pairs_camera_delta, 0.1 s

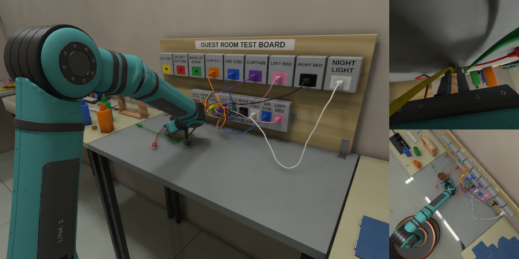R -119 10 1086, -53 30 80, -74 30 -60, 14. Camera 446, -5 -92 -39

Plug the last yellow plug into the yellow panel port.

position x=+0 y=-24 z=-10 rotation rx=+0.1 ry=+3.7 rz=+1.6 grip=-14
